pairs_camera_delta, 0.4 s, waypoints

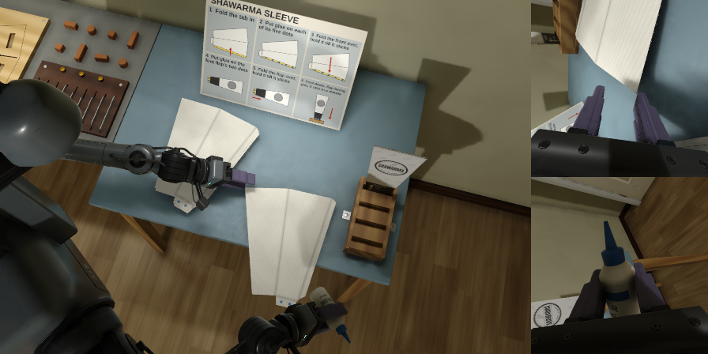R 156 312 1138, 80 -5 59, -37 74 56, 39. L -53 11 1346, 83 17 53, -56 23 79, 40. Base. Camera 2091, 0 -35 -94

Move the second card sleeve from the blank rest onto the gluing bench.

R: position x=+0 y=+0 z=+0 grip=-38 | L: position x=-23 y=+5 z=-35 rotation rx=+0.1 ry=-1.5 rz=+0.6 | base forward=+0 left=+0 turn_left=+0.0
